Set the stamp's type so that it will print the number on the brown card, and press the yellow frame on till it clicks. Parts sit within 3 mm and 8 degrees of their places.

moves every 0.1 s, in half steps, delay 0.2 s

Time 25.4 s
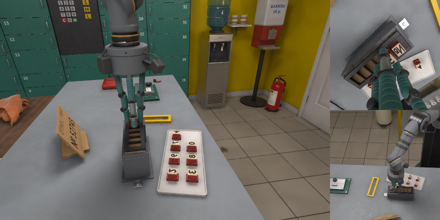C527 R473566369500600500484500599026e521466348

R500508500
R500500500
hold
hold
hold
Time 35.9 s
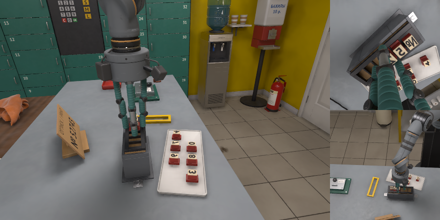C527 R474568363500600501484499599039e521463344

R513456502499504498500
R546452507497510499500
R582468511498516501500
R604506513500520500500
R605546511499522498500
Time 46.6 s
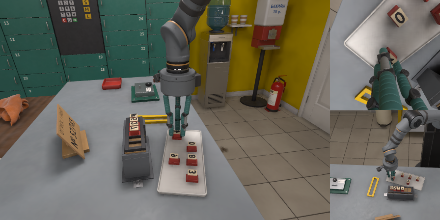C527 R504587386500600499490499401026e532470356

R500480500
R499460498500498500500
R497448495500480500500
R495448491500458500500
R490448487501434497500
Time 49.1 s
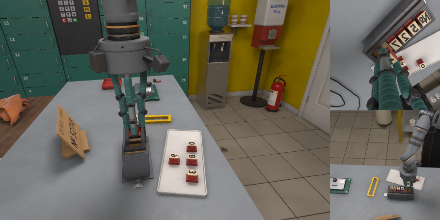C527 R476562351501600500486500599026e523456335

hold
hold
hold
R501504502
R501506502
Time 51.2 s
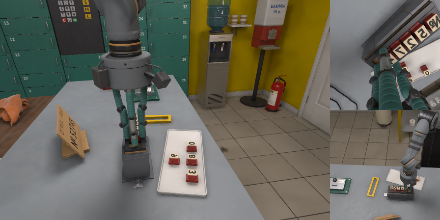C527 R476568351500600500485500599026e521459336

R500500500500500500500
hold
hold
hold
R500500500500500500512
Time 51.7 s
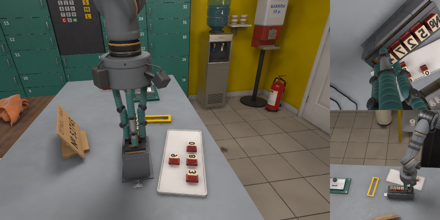C527 R476568351500600500485500599026e521459336

hold
hold
hold
R500496500
R500480500
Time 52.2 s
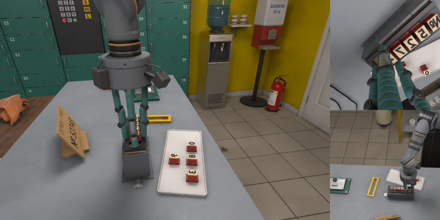C527 R476568351500600500485500599038e521459336

R508462498
R532452487500504500500
R558456476500510500500
R585478462500514500500
R601506454499514498500
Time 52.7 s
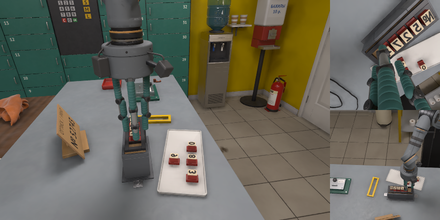C527 R480560350500600500487500599038e527449333

R604534455499516498500
R594554459499516498500
R573568467499514498500
R552572478499514498500
R529560489499512498500
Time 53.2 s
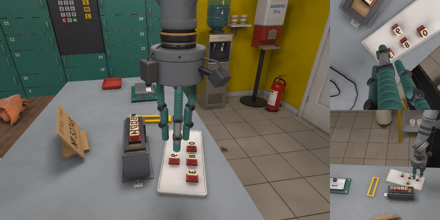C527 R505566339499600500502500600038e533442328

R510542496499506498500
R502520499
R500506500500502500500
hold
hold
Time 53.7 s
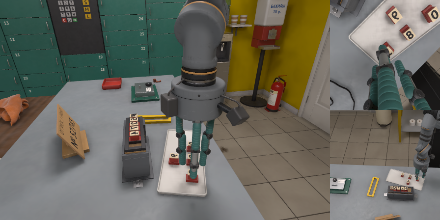C527 R511578336500600500509500600038e528447330

R500512500
R497526499500504500500
R497534499
R498536501
R498528501500500500500
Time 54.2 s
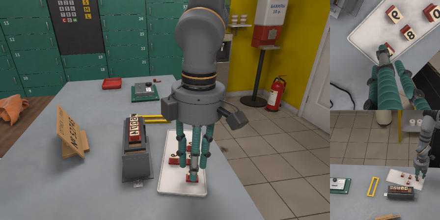C527 R511581336500600500511500599038e525451331

R500516500500502500483
R500506500500500500500
hold
hold
hold
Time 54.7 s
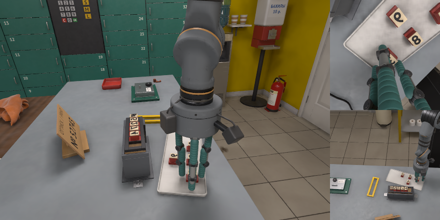C527 R510587336500600500512500599038e523455332

hold
hold
hold
hold
hold
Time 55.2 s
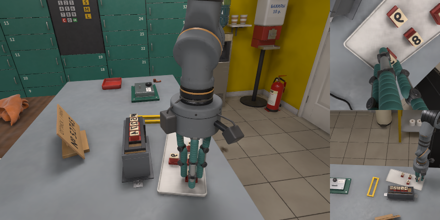C527 R510587336500600500511500599027e523455332

R500482500500500500504
R498458501500498500500
R492432502500494500500
R482416504500490500500
R458408512502486499500
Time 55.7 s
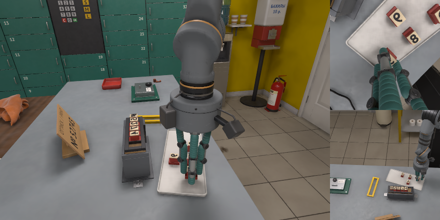C527 R510580337500600500510500599026e528448330

R432410519501484497500
R409426523499482498500
R396450529500480500500
R397480528500480500500
R409504523501484502500
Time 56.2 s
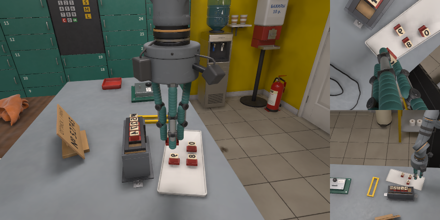C527 R494558341501600500496500600026e531443329

R439524516499490503500
R470530509
R489522505502498503500
hold
hold
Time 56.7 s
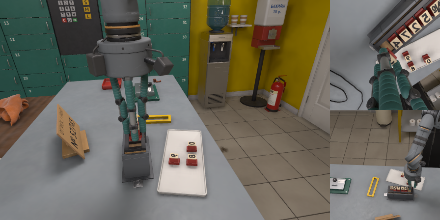C527 R477561345501600500486501599026e523454332

hold
hold
hold
R501504502
R501510502497498499500
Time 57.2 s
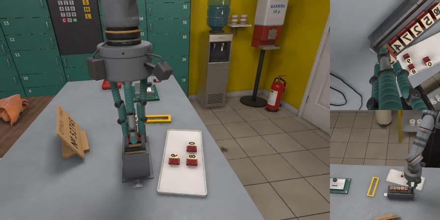C527 R477561345500600501486499599026e523453331

R501512502
R501510502500500500500
R500510500
R499510498
R500510500
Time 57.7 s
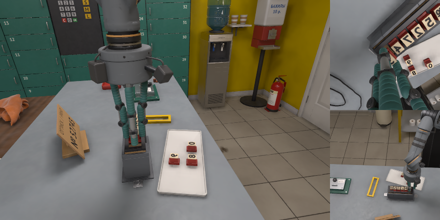C527 R477564346500600500485500599026e522455332

R500510500
R501510502
R500508500
R502510499
R503510501
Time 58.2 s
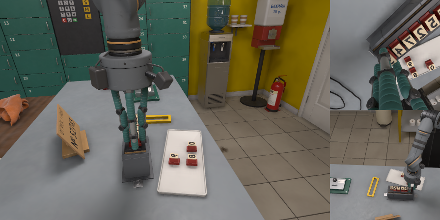C527 R477566346500600500485500599026e521456332

hold
hold
R501500502500500500512
hold
hold
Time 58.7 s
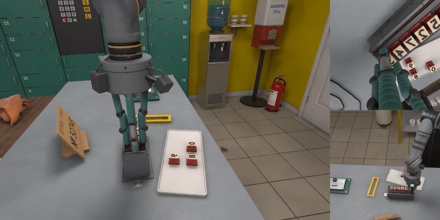C527 R477568346500600500485500599026e521457332

R500500500
hold
R499484498
R498464501500502500539
R501452528494520499500
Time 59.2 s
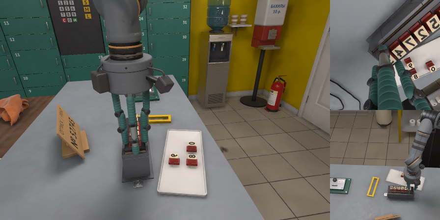C527 R477568346500600500485500599038e522456332

R500452561490542499500
R500466596488558500500
R498484616487566501500
R499500625484572505500
R499510625485576507500
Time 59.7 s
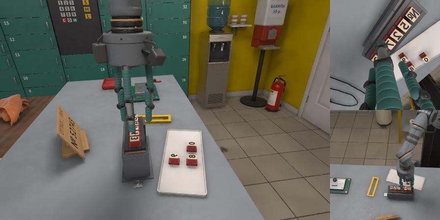C527 R477557361499600494518506598065e526457346

R498518623487576510500
R495526623488576512500
R495536618490576513500
R494548616492576514500
R493560600496572517500
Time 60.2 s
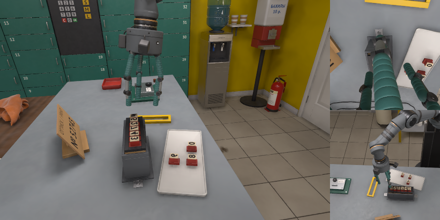C527 R476561394484598486577521561077e532473370

R494568579498568515500
R493560546500554512500
R495548522504538510500
R496530505503522505500
hold
